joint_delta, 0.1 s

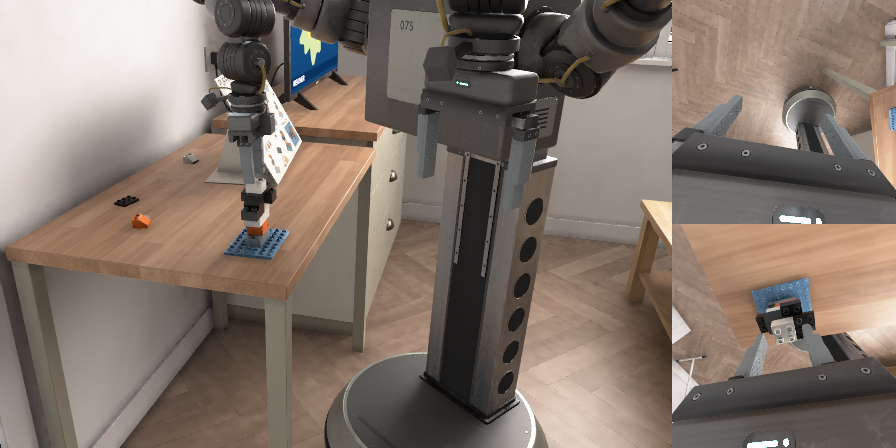R joints 110 30 -110 131 -68 8 59, 398 -186 153, -4 4 -100, -75 -66 0, 51. L joints -35 136 44 113 -73 32 149, 459 371 307, 0 0 -100, 0 -100 0, 110. Torso joints 667. Base. Camera 952 759 516, -58 -72 -40, -79 62 2

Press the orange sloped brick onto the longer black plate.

R541522512495485548470502 L499501500500500500501500 B500500500
